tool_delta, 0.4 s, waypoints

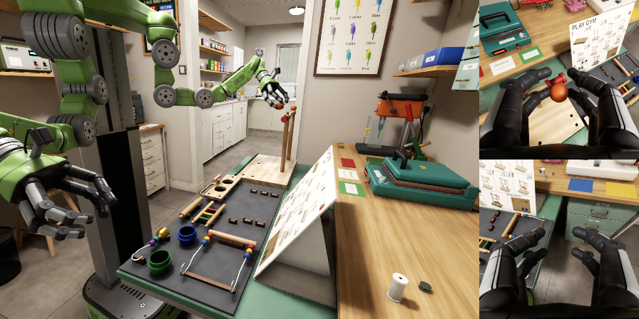R -244 217 320, 81 58 -10, -12 0 -99, 39, tips 18 -28 147, 18 27 146, -18 28 146, -18 -27 146. L 188 77 1014, 44 65 -62, -78 -6 -62, 22, tips 19 19 147, 18 -19 147, -18 -20 147, -18 20 147. Base. Camera 462, 1 33 94, 100 -3 0

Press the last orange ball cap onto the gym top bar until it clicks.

R500500500500500500499t500500500i500500500m500500500r500500500 L500429493519513494501t500500500i500500500m500507498r500492498 B500500500
